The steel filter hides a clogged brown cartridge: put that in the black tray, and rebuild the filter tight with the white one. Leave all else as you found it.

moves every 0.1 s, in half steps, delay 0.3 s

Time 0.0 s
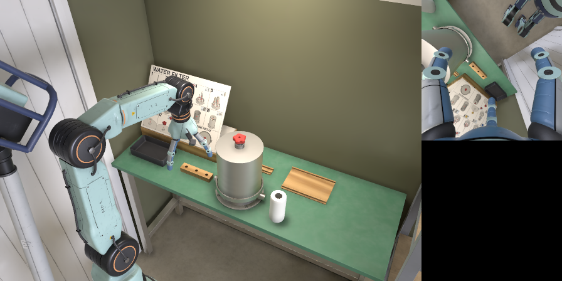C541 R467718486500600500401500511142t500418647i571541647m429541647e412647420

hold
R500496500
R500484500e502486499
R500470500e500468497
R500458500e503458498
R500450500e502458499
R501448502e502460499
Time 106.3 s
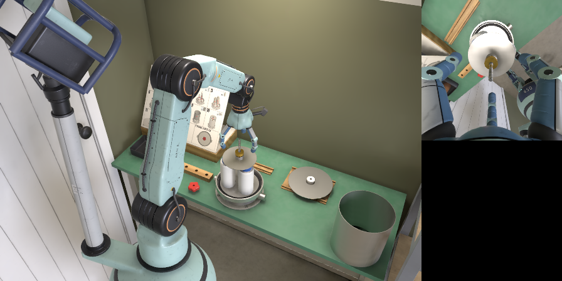C541 R515729512500600500475500403123t500428647i559534648m441535647e471624452

R596510437498438499500t500491493m492504494
R589514439498428499500t500494494
R579516446498426499500
R575516450500424497500
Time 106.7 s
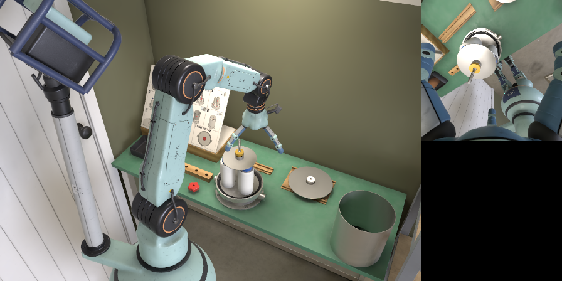C541 R529725503500600501496501400142t500397633i593554631m407554631e474623449

R570516454500424497500
R565514456498424499500
R564516457498422499500
R563516459501422498500
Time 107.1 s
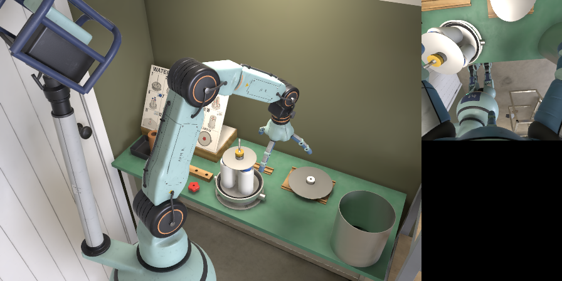C541 R547728490499600500549501413142t500391627i594554630m404555629e483626449

R563514459501424498500
R561514457498424499500
R561516457498424499500
R564516457500424500500
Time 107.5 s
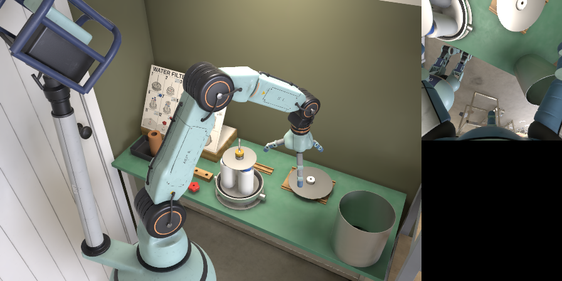C541 R561732481499600500589501454142t500391627i594554630m404555629e492630448

R565516456501424498500
R570518454500424497500
R572518451500424497500
R577520447500426500500
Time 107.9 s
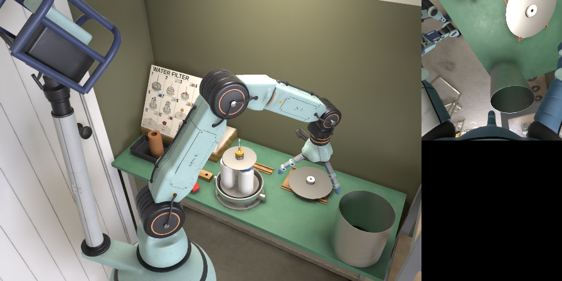C541 R575735471499600500599501511142t500391627i594554630m404555629e502635447

R588520441498430499500
R594520437500438497500
R588520441501454498500
R572516451500472497500
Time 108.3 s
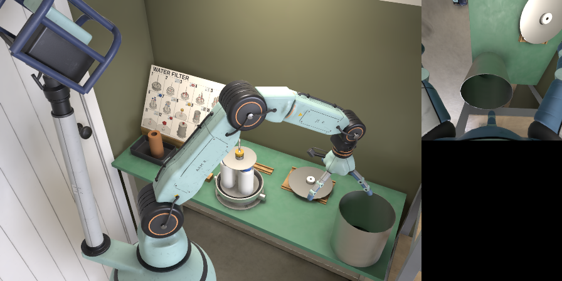C541 R589738462499600500582500557142t500391627i594554630m404555629e513642443

R552510465500486497500
R532504480
hold
hold
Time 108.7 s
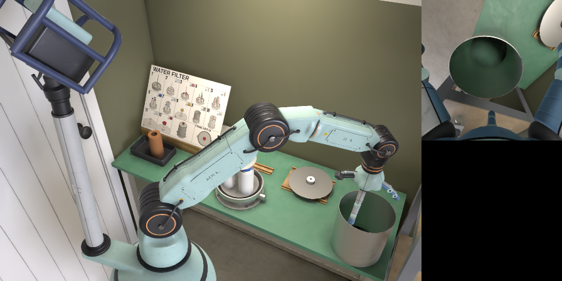C541 R609743447499600500551500586142t500391627i594554630m404555629e527656438

hold
R500500500
R500504500
R502514501
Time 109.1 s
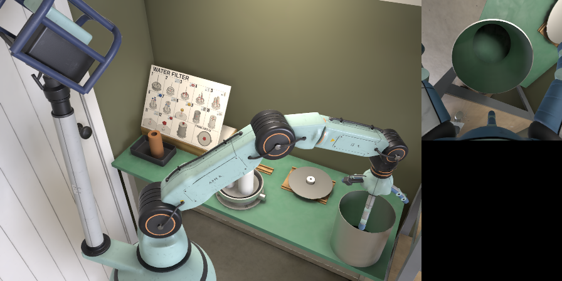C541 R613743445500600500549500587142t500391627i594554630m404555629e530659436

R502526501
R502538501
R502544501
R500542500
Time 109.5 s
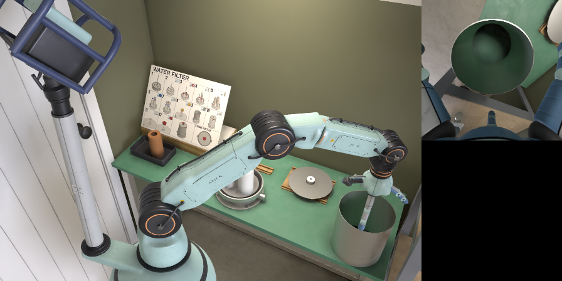C541 R613744445500600500549500587142t500391627i594554630m404555629e530659436

R500532500
R500518500
hold
hold
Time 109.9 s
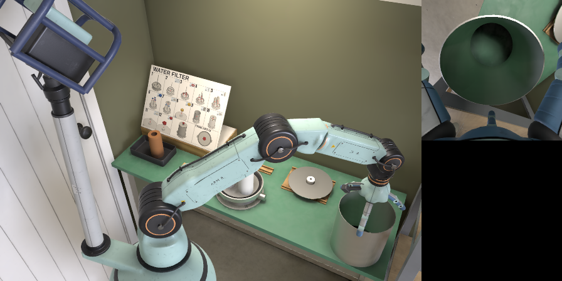C541 R614753445500600500549500587142t500391627i594554630m404555629e532663437

hold
Rt500512509i489493508m512494508
Rt500512510
Rt500511509i489494508m510494507
Rt500512509i491495507m509495507
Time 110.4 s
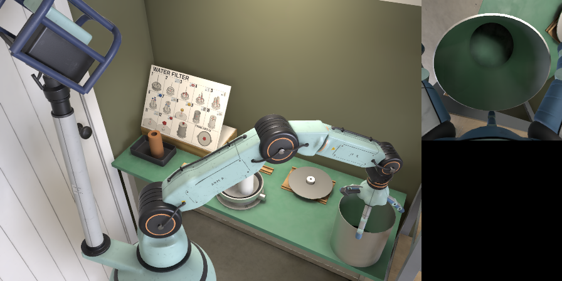C541 R614755445500600500549500587142t500391627i594554630m404555629e533664437

Rt500512508i499500500m511494508
Rt500506502i490495505m509495505
Rt500519507i471483512m527484511
Rt500533509i451472512m546472511
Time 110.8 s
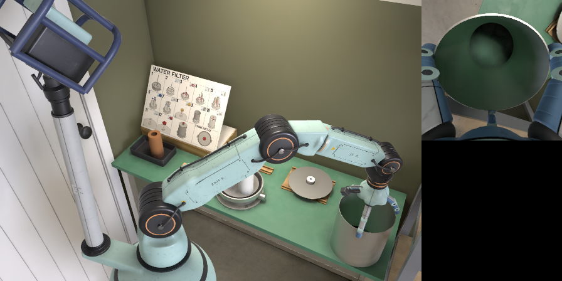C541 R614755445500600500549500587142t500404638i585549637m416549637e532664437

R500490500t500537510i447470511m551470510
R499470502499500502500i447471510
R488442508i448471510
R468416523
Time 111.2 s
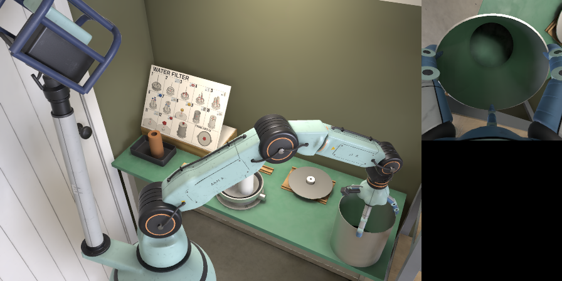C541 R614755445500600501549499587142t500408640i582547638m419547638e532663437

R448400535498502499500
R436402543500504500500
R430410546502506501500
R429418548500508503500
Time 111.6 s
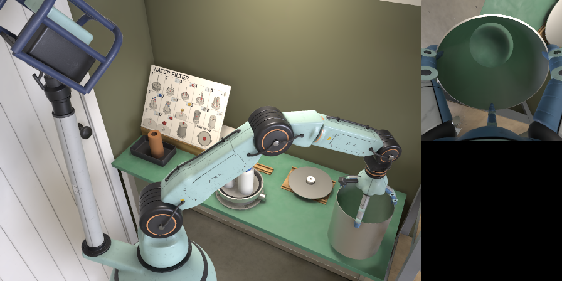C541 R611746447500600500549500587142t500408640i581547638m419547638e528657438

R429418548499508502500
R425420550500508500500
R425422550500510500500
R425424550500512503500
